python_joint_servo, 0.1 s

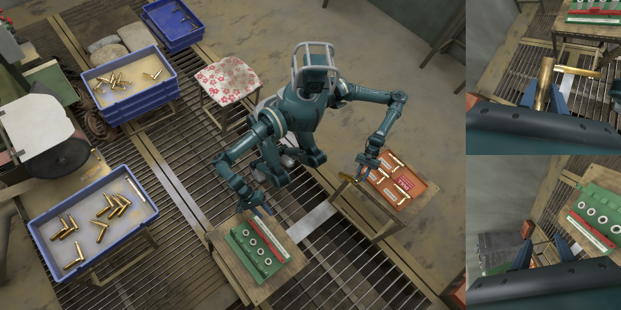R joints 13 73 34 94 -86 91 41, 436 -511 909, 70 32 -64, -33 -65 -69, 44. L joints 97 48 -95 116 -101 46 -8, 495 66 771, 43 -54 -72, -90 -26 -35, 27. Torso joints 129. Base. Camera 720 -884 2259, -40 26 -88, 51 86 2
right.servo_j([0.223, 1.269, 0.601, 1.641, -1.493, 1.591, 0.722])
right.gripper.move(0.044)
left.servo_j([1.691, 0.844, -1.657, 2.020, -1.762, 0.811, -0.135])
left.gripper.move(0.027)
torso.move(0.129)
base.move(0.000, 0.000, 0.000)

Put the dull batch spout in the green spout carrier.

right.servo_j([0.362, 1.205, 0.403, 1.596, -1.402, 1.564, 0.798])
left.servo_j([1.691, 0.847, -1.655, 2.021, -1.758, 0.808, -0.137])
left.gripper.move(0.000)
